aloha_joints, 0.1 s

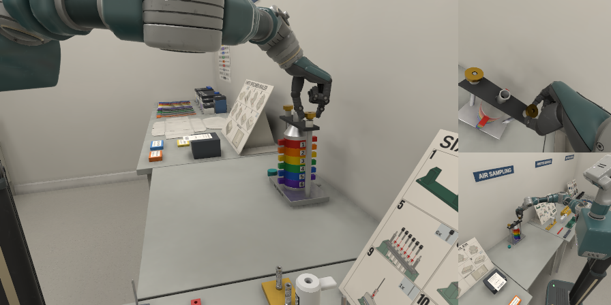R joints 67 70 -70 101 49 -70 63, 576 -372 243, 0 0 -100, 89 -45 0, 14, tips 18 27 124, 15 67 125, 6 45 69, -10 42 62, -21 41 56. Torso joints 751. Base. Camera -11 -833 388, 56 77 -31, 80 -60 -5
[1.169, 1.219, -1.228, 1.770, 0.859, -1.226, 1.096, 0.14, 0.018, 0.027, 0.124, 0.015, 0.067, 0.125, 0.006, 0.045, 0.069, -0.010, 0.042, 0.062, -0.021, 0.041, 0.056, 0.751, 0.000, 0.000, 0.000]

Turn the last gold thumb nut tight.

[1.170, 1.217, -1.228, 1.771, 0.860, -1.228, 1.097, 0.20, 0.017, 0.023, 0.124, 0.015, 0.071, 0.125, 0.006, 0.045, 0.069, -0.010, 0.042, 0.063, -0.021, 0.041, 0.056, 0.751, 0.000, 0.000, 0.000]
